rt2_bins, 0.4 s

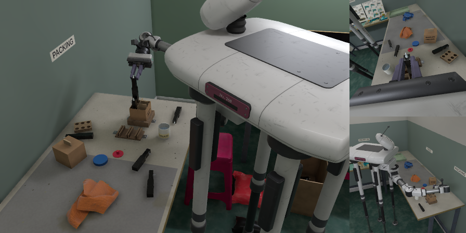R 735 18 228, -58 70 -42, 77 64 0, 16. Base. Camera -415 649 915, 66 -49 -57, -60 -80 -2

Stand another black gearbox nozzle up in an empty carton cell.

0 127 128 120 128 128 128 255 128 128 128
